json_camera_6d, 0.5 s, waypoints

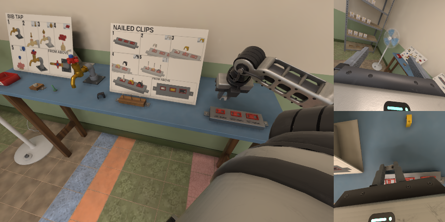R 234 -62 586, 5 35 93, 99 8 -8, 25. L -566 131 -128, -71 -44 55, 68 -66 34, 110. Head -40 44. Camera 428, 0 -71 -70
{"right": {"position": [0.234, -0.062, 0.586], "rotation": [0.100, -0.933, 0.347, 0.994, 0.077, -0.080], "gripper": 0.025}, "left": {"position": [-0.566, 0.131, -0.128], "rotation": [-0.213, -0.610, -0.763, 0.675, -0.656, 0.336], "gripper": 0.110}, "head": [-0.698, 0.775]}

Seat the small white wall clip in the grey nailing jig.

{"right": {"position": [0.218, -0.021, 0.551], "rotation": [0.207, -0.916, 0.345, 0.974, 0.158, -0.165], "gripper": 0.000}, "left": {"position": [-0.566, 0.131, -0.128], "rotation": [-0.213, -0.610, -0.763, 0.675, -0.656, 0.336], "gripper": 0.110}, "head": [-0.698, 0.775]}
